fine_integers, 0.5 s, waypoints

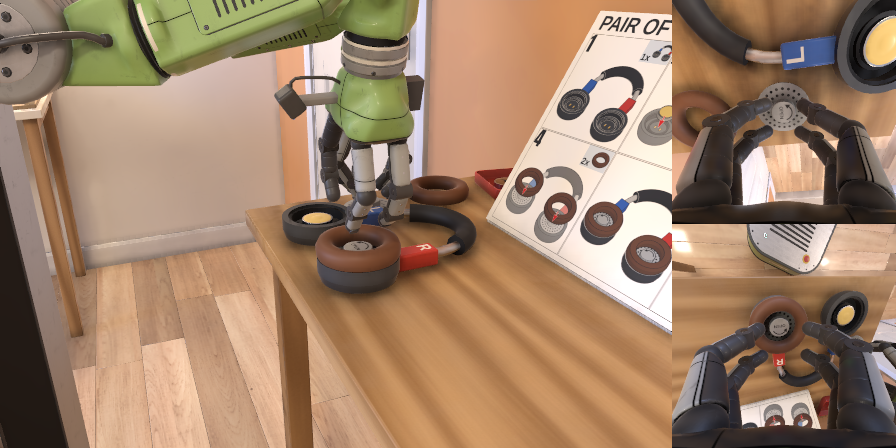R 421 -95 94, -10 24 -97, -38 89 26, 40, tips 19 -28 147, 18 28 147, -18 28 147, -18 -28 146. L 433 137 34, -1 0 -100, -97 -25 0, 26, tips 18 21 147, 18 -21 147, -18 -21 146, -18 21 147. Base. Camera 426 -704 317, -5 93 -38, 100 4 -3
42064,-9536,9449,6100,-30060,-3918,4029,1850,-2808,14675,1842,2821,14662,-1842,2811,14703,-1842,-2797,14650,43260,13736,3422,24837,-19217,-92,2631,1836,2103,14681,1842,-2128,14655,-1842,-2091,14642,-1842,2111,14672,0,0,0

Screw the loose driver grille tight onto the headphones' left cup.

42056,-9532,9449,6102,-30060,-3921,4067,1850,-2865,14672,1842,2874,14641,-1842,2863,14697,-1842,-2848,14626,43271,13739,1631,24882,-19242,-1,2617,1836,2103,14686,1842,-2119,14660,-1842,-2136,14664,-1842,2103,14677,2,-15,-1
